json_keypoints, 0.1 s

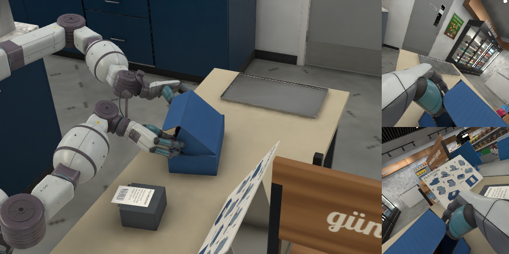R 863 144 120, 75 45 -48, 52 -86 0, 1, tips 22 46 154, 30 70 155, 6 66 154. L 855 382 114, 80 -35 -49, -40 -92 0, 18, tips 21 -38 153, 30 -76 155, 6 -76 154. Base. Camera 1236 -1097 1084, -21 80 -57, 97 22 -4
{"right": {"points": [772.6, 89.9, 178.3, 857.0, 153.3, 120.2, 868.1, 135.0, 120.2], "thumb": [21.6, 46.4, 153.5], "index": [30.1, 70.1, 155.1], "middle": [5.5, 66.4, 153.5]}, "left": {"points": [758.6, 424.4, 172.2, 846.9, 365.0, 113.7, 862.1, 399.6, 113.7], "thumb": [21.4, -38.0, 153.4], "index": [29.6, -76.4, 154.9], "middle": [5.6, -75.9, 154.2]}, "base": [0.0, 0.0, 0.000]}

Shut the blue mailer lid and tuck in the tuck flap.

{"right": {"points": [773.8, 91.1, 177.4, 857.6, 154.5, 118.5, 868.1, 137.4, 118.5], "thumb": [23.7, 55.1, 150.9], "index": [29.4, 61.2, 152.2], "middle": [5.6, 66.6, 154.1]}, "left": {"points": [756.7, 424.6, 172.1, 845.2, 365.7, 113.5, 859.9, 399.2, 113.5], "thumb": [21.4, -38.5, 153.6], "index": [29.8, -77.0, 154.2], "middle": [5.6, -77.4, 154.7]}, "base": [-0.1, 0.0, 0.000]}
